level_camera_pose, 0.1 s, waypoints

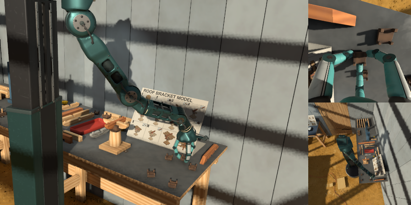R 195 671 1323, 0 100 0, -76 0 -65, 35, tips 0 -26 153, 23 14 152, -20 12 152. Base. Camera 696, 2 29 96, 100 -7 0
R549668581500600500424500435035t500500500i500500500m500500500 B500500500

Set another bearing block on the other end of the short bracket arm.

R549660581500600500424500435020t500507498i492496497m502499499
